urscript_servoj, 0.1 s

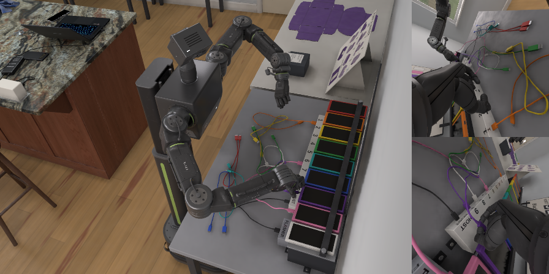R joints 70 52 -74 98 94 -62 -62, 533 -177 97, 30 -9 -95, -10 99 -13, 0, tips 12 30 89, 16 47 90, 6 37 52, -9 36 47, -18 35 43. L joints 78 94 -86 134 107 -47 -66, 368 256 140, 35 0 -94, 0 100 0, 16, tips 14 -19 91, 14 -59 92, 5 -37 62, -8 -34 55, -18 -33 50. Torso joints 742. Base. Camera 712 -1091 1370, -35 61 -71, 91 40 -11
servoj([1.2210, 0.9109, -1.2873, 1.7086, 1.6443, -1.0866, -1.0905]) # right
rq_move(255) # right
set_thumb([0.012, 0.030, 0.089]) # right
set_index([0.016, 0.047, 0.090]) # right
set_middle([0.006, 0.037, 0.052]) # right
set_ring([-0.009, 0.036, 0.047]) # right
set_little([-0.018, 0.035, 0.043]) # right
servoj([1.3663, 1.6402, -1.4976, 2.3407, 1.8718, -0.8280, -1.1498]) # left
rq_move(205) # left
set_thumb([0.014, -0.019, 0.091]) # left
set_index([0.014, -0.059, 0.092]) # left
set_middle([0.005, -0.037, 0.062]) # left
set_ring([-0.008, -0.034, 0.055]) # left
set_little([-0.018, -0.033, 0.050]) # left
set_torso([0.742])
set_base([0.000, 0.000, 0.0000])

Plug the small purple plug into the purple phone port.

servoj([1.2099, 0.8939, -1.2687, 1.6554, 1.7112, -1.0980, -1.1635]) # right
rq_move(253) # right
set_thumb([0.017, 0.051, 0.075]) # right
set_index([0.021, 0.026, 0.073]) # right
set_middle([0.006, 0.038, 0.053]) # right
servoj([1.3660, 1.6360, -1.4979, 2.3358, 1.8731, -0.8288, -1.1511]) # left
set_thumb([0.014, -0.020, 0.091]) # left
set_index([0.014, -0.058, 0.092]) # left
set_base([0.000, 0.000, 0.0004])
